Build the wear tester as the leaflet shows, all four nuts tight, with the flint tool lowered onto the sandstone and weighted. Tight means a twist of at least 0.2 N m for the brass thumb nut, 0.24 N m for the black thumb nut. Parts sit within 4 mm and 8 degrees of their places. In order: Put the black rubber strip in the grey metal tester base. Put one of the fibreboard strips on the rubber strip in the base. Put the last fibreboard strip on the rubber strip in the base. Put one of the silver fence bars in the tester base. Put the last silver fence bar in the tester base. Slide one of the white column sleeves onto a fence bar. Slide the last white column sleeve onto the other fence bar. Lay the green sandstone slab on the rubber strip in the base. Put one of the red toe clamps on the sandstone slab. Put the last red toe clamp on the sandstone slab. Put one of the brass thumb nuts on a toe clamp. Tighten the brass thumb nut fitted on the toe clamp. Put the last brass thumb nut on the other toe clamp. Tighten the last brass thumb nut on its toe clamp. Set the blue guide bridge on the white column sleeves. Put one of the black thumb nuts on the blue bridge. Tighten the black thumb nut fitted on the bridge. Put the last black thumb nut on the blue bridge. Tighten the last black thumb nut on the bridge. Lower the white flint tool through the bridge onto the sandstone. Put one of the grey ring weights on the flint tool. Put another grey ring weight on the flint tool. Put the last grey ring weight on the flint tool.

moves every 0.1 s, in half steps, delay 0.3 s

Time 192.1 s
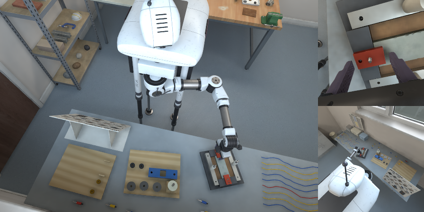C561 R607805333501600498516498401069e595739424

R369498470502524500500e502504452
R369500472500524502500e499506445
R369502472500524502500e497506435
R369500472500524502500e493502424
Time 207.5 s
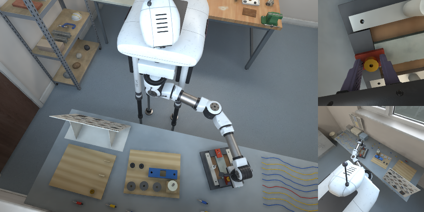C561 R615805293499600500472500596034e587741379

R500500500500378498500
R500500500498378500500
R500500500498376500500
R500500500500376500500
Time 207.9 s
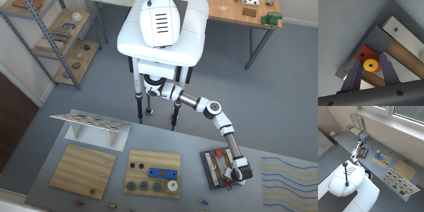C561 R615805293500600500408500539034e587741379

R500500500500376500500
R500500500500376500500
R500500500500376500500
R500500500500376500500
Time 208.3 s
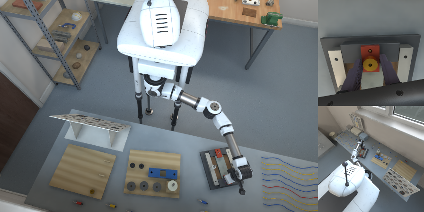C561 R615805293499600500411499454034e587741379

R500500500500376500500
R500500500500376500500
R500500500500378500500
R500500500500378498500e499506504
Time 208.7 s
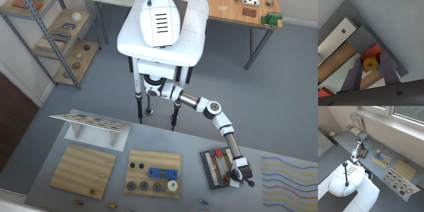C561 R615805293499600500480499402034e587741379

R500500500500376498500
R500500500500376500500
R500500500500382500466
R500500500500414500500
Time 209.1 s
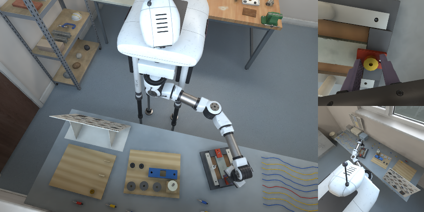C561 R615805293500600499563500422034e587742379

R500500500500452500500
R500500500500480500500
hold
hold
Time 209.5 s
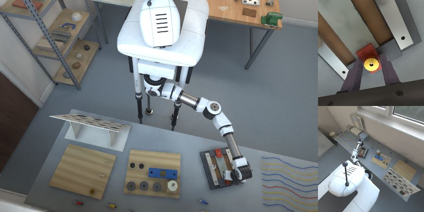C561 R615805293500600500599500489034e587742379

hold
hold
R498500500500534500500
R498500500500570500500
R498500500500598500500
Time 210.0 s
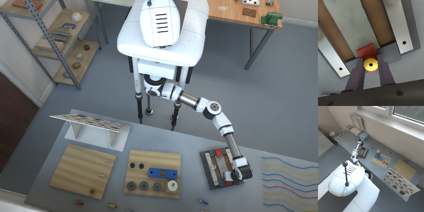C561 R616805293500600500600500498024e587742379

R498500500500612500500
R498500500500620500500
R498500500500622500500
R498500500502622500500
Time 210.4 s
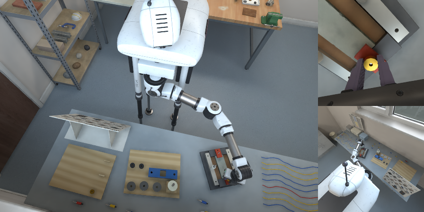C561 R615805293500600499587500450024e587742379

R498500500502622500500
R498500500502622500500
R498500500502622500500
R498500500502622500500
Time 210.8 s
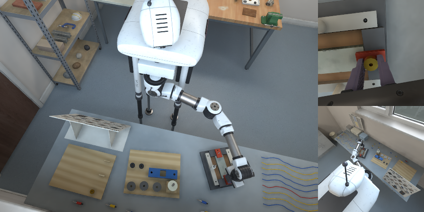C561 R615805293500600499519499402024e587741380

R498500500502622500500
R498500500500622500500
R498500500500622500500
R498500498502622500500
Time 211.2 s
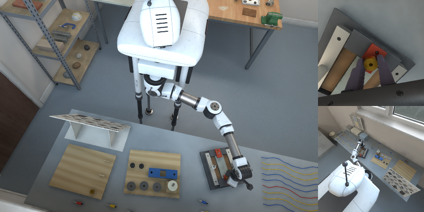C561 R615805293500600499438499422024e587741380

R498500498502620500500
R498500498500620500500
R498500498500622500500
R498500500500622500500
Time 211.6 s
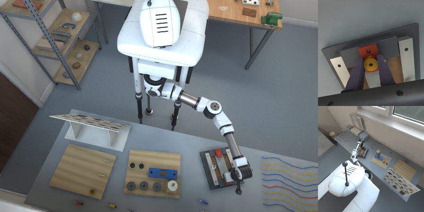C561 R616805293500600500400500496024e587741380

R498500500500622500500
R498500500502622500500e498508498
R498500500502622500500
R498500500502620500500
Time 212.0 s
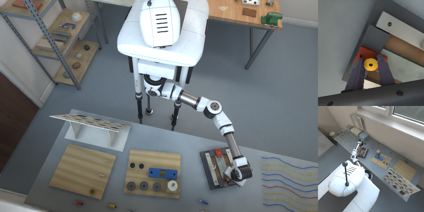C561 R616805293500600499432501573024e587740380

R498502500502620500500
R498502500502622500500
R498502500502620500500
R498502500502608500500
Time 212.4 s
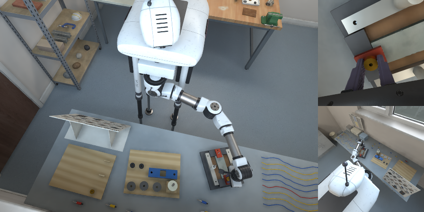C561 R616805293500600499511501599024e587741380

R498500500502588500515
R498500500502546500510
R498500500500504500500
R498500500500462500500
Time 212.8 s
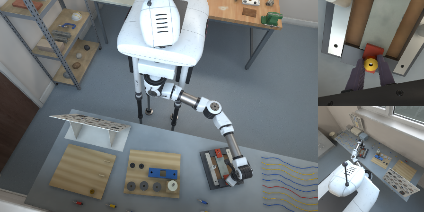C561 R616806293500600499579501561024e587741379

R500500502500430500500
R500500500500402500500
R500500500500386500500
R500500500500378500500
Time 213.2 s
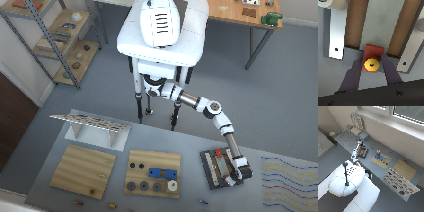C561 R615806293499600499576501565034e587741379

R502500500500376500500
R502500500500376500500
R500500500500376500500
R498500500500376500500e500506502
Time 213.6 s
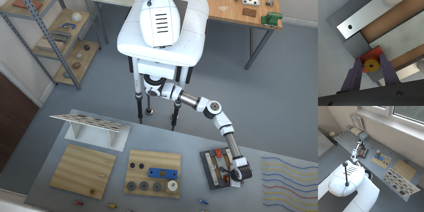C561 R615806293500600499505501600034e587741379

R500500500500378500500
R500502500500378500500
R500500500498376500500
R500500500498376500500
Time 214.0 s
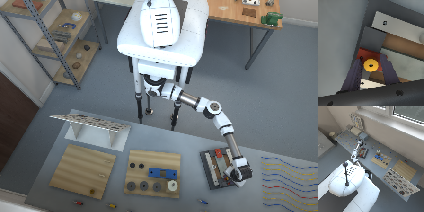C561 R615806293500600500426500567034e587741379

R500500500500376500500
R500500500500376500500
R500500500500376500500
R500500502500376500500
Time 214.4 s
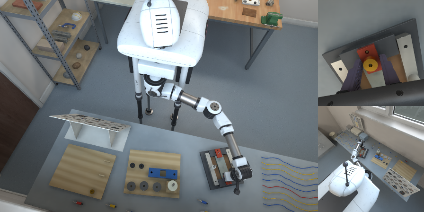C561 R615806293500600499401500485034e587741380

R500500500500376500500e498510500
R500500500500378500500
R500500500500378500500
R500502500500376500500
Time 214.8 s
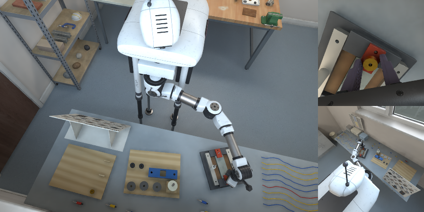C561 R615806293499600500449499414034e587741379

R500500500500376498500
R500500500500376498500
R500500500500376500500
R500500500498376500500
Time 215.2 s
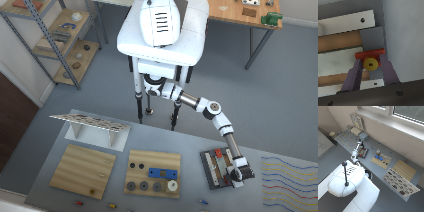C561 R615806293499600499534500406034e587742379

R500500500500382500466
R500500500500414500500
R500500500500452500500
R500500500500480500500
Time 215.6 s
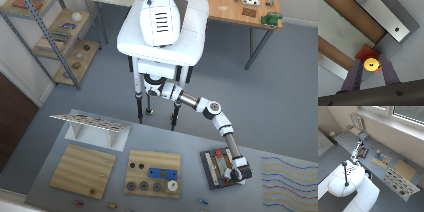C561 R615806293500600499594500467034e587743379

hold
hold
hold
hold
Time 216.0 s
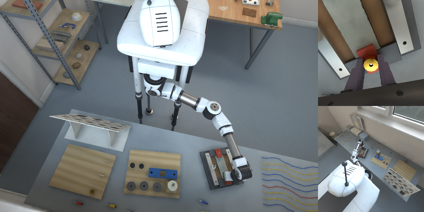C561 R616806293500600500600500499025e587743379

hold
R498500500500534500500
R498500500500570500500
R498500500500598500500
R498500500500612500500
R498500500500620500500
